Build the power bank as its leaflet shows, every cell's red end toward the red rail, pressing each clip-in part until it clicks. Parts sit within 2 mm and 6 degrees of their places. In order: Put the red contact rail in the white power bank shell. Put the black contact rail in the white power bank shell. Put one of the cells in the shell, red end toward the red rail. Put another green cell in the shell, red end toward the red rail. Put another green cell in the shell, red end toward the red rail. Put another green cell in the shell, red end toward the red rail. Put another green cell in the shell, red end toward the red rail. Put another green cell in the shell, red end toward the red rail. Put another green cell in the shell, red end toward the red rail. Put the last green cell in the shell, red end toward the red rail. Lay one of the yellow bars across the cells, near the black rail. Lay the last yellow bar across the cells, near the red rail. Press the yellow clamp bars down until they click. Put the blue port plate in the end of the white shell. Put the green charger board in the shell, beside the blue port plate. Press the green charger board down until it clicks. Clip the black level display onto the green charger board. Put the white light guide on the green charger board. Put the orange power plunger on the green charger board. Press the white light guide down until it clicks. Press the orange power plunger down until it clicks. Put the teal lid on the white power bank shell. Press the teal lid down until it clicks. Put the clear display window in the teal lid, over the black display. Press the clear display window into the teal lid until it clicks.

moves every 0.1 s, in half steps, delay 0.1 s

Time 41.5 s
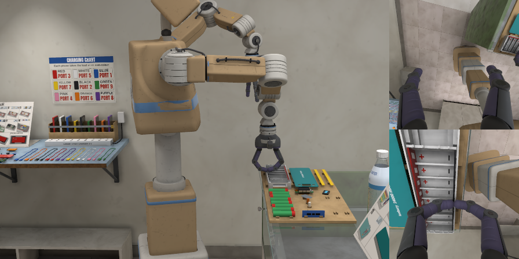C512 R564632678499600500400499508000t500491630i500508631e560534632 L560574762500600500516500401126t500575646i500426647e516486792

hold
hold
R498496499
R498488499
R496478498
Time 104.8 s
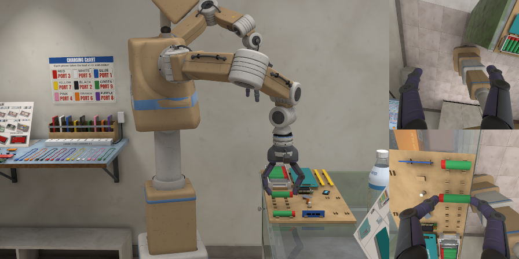C512 R565623605500600500400500507060t500462646i500539646e535526568 L560574762500600500516500401126t500575646i500426647e517484792

R507496604
R507498604
R506498603
R507496601
R505496600
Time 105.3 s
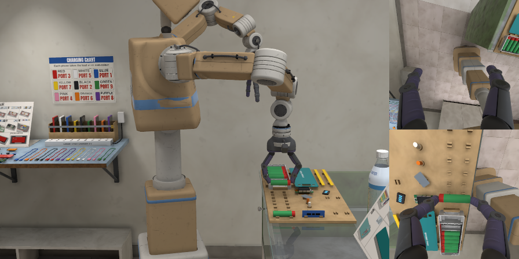C512 R568623632499600500400500507060t500462646i500539646e550527587 L561574762500600500516500401126t500575646i500426647e517484792

R508496602
R507498599
R507502597
R504508580
R502510556e508508562
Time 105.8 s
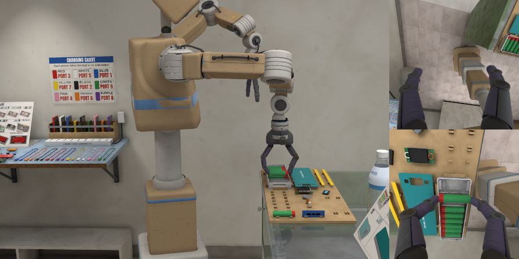C512 R571624658499600500400499507060t500462646i500539646e559529611 L561574762500600500516500401126t500575646i500426647e517484792

R499506529
R498500508
hold
hold
hold
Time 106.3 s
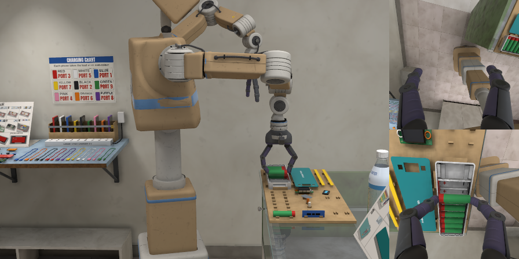C512 R572625664500600500400500507060t500462646i500539646e560530619 L560574762500600500516500401126t500575646i500426647e517484792

hold
R499496497
hold
R497498496500502500500
hold
hold
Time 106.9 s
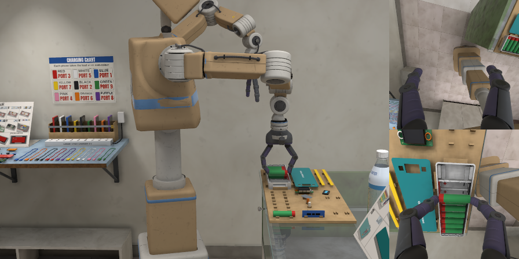C512 R572625664500600500400500508060t500462646i500539646e560530618 L561574762500600500516500401126t500575646i500426647e517484792

hold
R498508499
R498518499500498500500
R498514499
hold
hold
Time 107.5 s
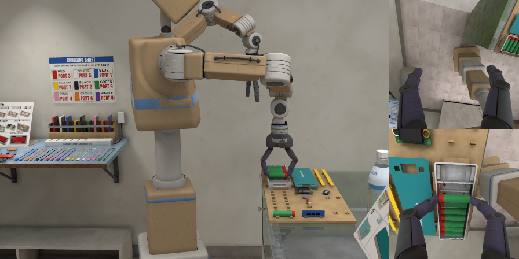C512 R572628664499600500400499507060t500462646i500539646e560532619 L561574762500600500516500401126t500575646i500426647e517484792

Rt500508499i500488499
Rt500503500i500496500
Rt500499500i500501500
Rt500497500i500503500
Rt500495500i500505500
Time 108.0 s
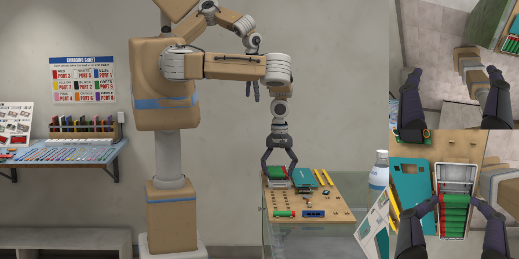C512 R572628664499600500400499507062t500461646i500540647e560532619 L561574762500600500516500401126t500575646i500426647e517484792

Rt500494500i500505500
Rt500496500i500502500
Rt500499500
R498494499
R497488501
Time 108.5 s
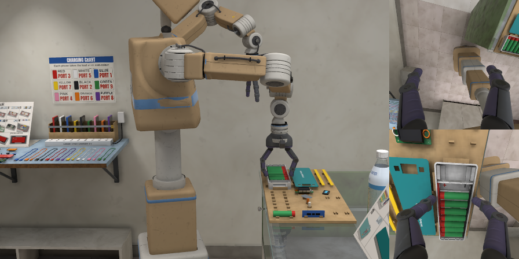C512 R572628664499600500400499507072t500455646i500544647e560532619 L560574762500600500516500401126t500575646i500426647e517484792

R497480496
R494478481
R492480461
R492486434
R492492412
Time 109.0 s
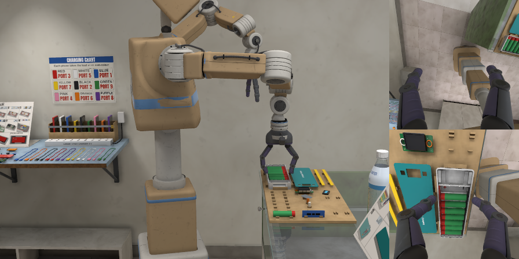C512 R572624660500600500400500507072t500456646i500544647e560529614 L561574763500600500516500401126t500575646i500426647e517484792

R487496398
R486498396
R487498394e464488414
R488498396
R486498396
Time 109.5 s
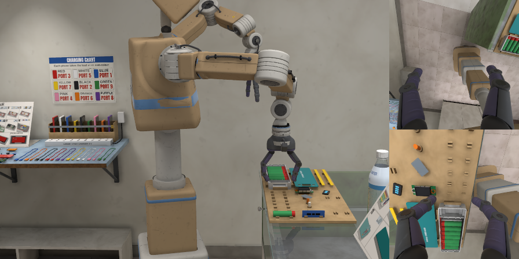C512 R569624634500600500400500507072t500456646i500544647e552527590 L560574762500600500516500401126t500575646i500426647e517484792

R486498396500498500500
R486496396
R488498396
R488500396498500499500
R489502404
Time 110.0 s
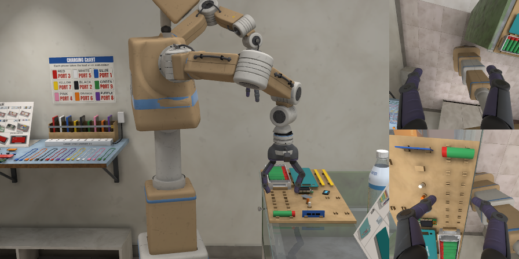C512 R566624606500600501400500506072t500456646i500544647e536527570 L560574762500600500516500401126t500575646i500426647e517484792

R490506420
R491510440
R493508468
hold
hold
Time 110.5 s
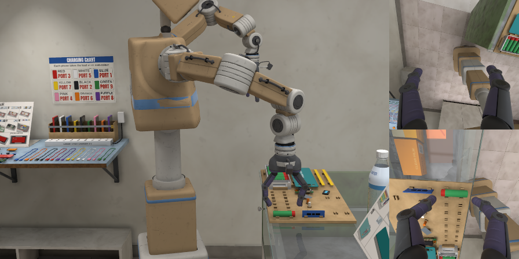C512 R563626587500600501400500506072t500456646i500544647e525528561 L560574762500600500516500401126t500575646i500426647e517484792

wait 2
R497496501
R496496503
hold
R498496504
hold
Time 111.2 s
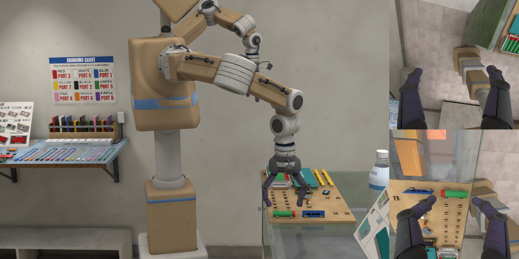C512 R563626587500600500400500506072t500456646i500544647e525528561 L561574762500600500516500401126t500575646i500426647e517484792

hold
hold
R495508502500502500500
R495522502500504500500
R497526501
